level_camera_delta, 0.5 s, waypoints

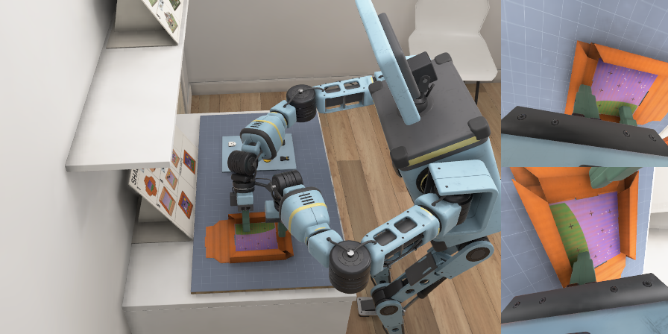R -44 1252 1022, 2 88 -48, 6 -48 -87, 0. L 64 1234 986, -6 100 -1, -100 -6 -6, 0. Base. Camera 1279, -2 70 72, 100 2 0

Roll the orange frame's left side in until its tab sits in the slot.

R500512500503499500500 L530489502500500500500 B500500500
